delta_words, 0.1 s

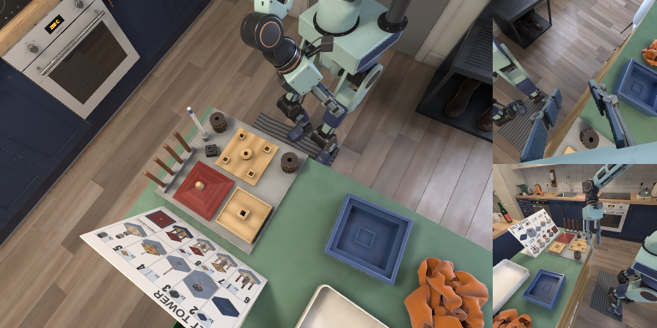R 144 628 407, 59 80 -8, 26 -29 -92, 56. Base. Camera 879, -12 93 36, 99 13 0

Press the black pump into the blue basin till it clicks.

R left 47 down 23 near 2 tipaway 1 cw 2 tipleft 8 close 7
